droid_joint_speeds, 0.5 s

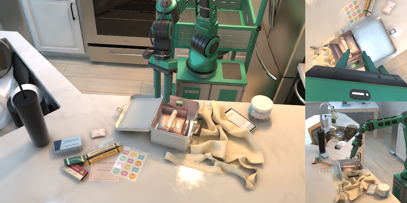R joints 45 7 17 103 -17 51 36, 796 -260 146, 36 5 -93, -70 -65 -30, 49. Camera 1703 -229 1050, -70 -5 -72, -9 100 1

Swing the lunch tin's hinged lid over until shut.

[0.34, -0.33, -0.27, 0.60, -0.33, -0.73, 1.06, 0.62]
